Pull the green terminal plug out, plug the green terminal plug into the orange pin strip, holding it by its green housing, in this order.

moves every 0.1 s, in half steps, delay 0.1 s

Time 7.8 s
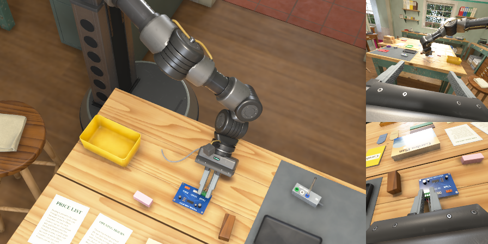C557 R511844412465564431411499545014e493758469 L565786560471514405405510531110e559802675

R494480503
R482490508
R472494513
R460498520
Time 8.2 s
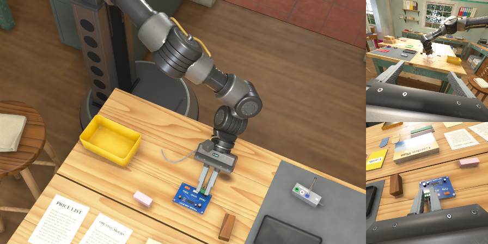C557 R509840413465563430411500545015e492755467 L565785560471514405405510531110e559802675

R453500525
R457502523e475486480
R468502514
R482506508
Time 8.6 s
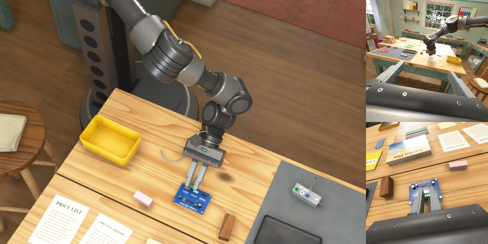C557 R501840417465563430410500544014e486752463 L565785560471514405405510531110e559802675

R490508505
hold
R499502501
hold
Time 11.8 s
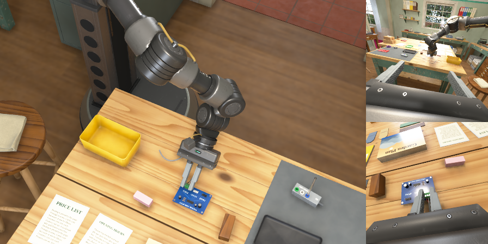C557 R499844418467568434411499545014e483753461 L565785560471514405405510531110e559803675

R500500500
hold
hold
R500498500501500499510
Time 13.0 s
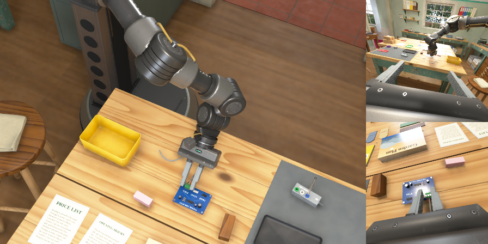C557 R499843418467568435411499545019e482751460 L565785560471514405405510531110e559802675

R503474508
R505474510
hold
R500494503
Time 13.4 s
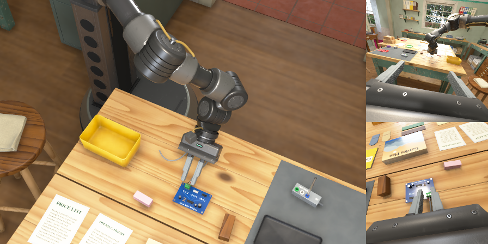C557 R500838420467568435411499545019e482748459 L565785560471514405405510531110e559803675

hold
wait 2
R509482517501500499540e513474506
R517464534501500499540e529450515
R525448547500498500540e544434526 Le499496501
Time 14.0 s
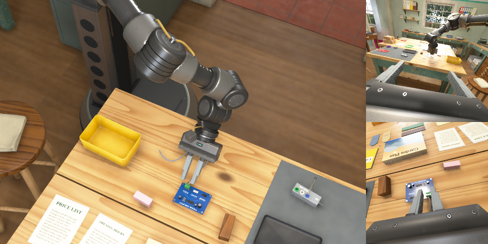C557 R500837421467569435411499545022e483746460 L565785560471514405405510531110e559802675

R525442552499500501540e546432533
R524444548499500501540e540434533
R518454540500502500540e533450529
R510474522501502501530e521472519
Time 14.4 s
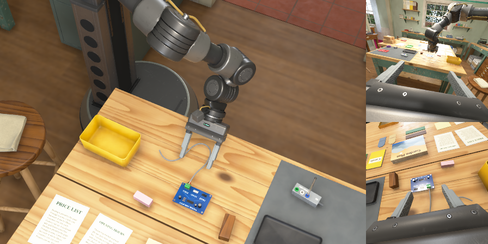C557 R505826430468568435410500544080e491733465 L565786560471514405405510531110e559803675

R503490508
hold
hold
hold
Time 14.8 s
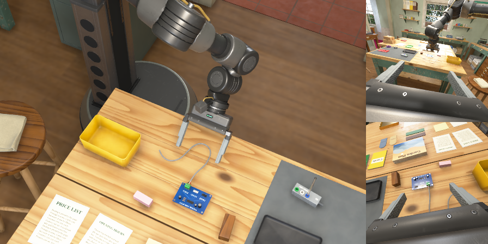C557 R506823433467569435411499545110e494729468 L565785560471514405405510531110e559802675

hold
hold
hold
hold
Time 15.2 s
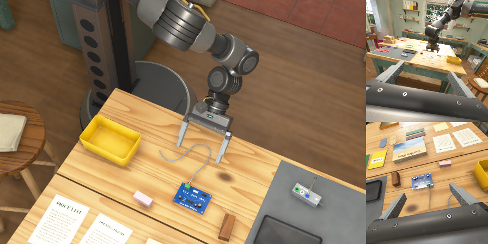C557 R506823433467569435411499545110e494729468 L565785560471514405405510531110e559802675

hold
hold
hold
hold
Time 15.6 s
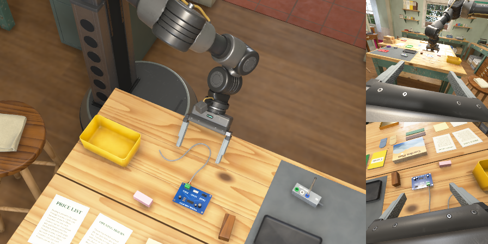C557 R506823433467569435411499545110e493729468 L565785560471514405405510531110e559802675

hold
hold
hold
hold
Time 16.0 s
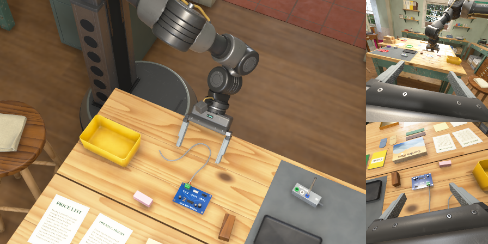C557 R506823433467569435411499545110e493729468 L565785560471514405405510531110e559802675

done
